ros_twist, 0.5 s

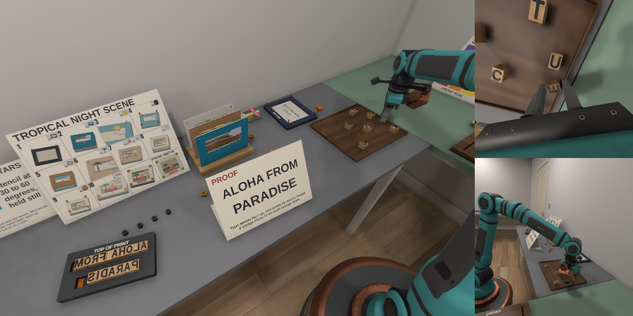R 530 -490 32, 0 0 -100, 42 -91 -1, 33. Base. Camera 253 432 632, 57 -37 -73, -59 -80 -6

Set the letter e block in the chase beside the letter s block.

twist: {linear: {x: 0.000, y: 0.001, z: -0.005}, angular: {x: 0.00, y: 0.00, z: 0.00}}
gripper: {position: 0.000}
cmd_vel: {linear: {x: 0.000, y: 0.000}, angular: {z: 0.000}}
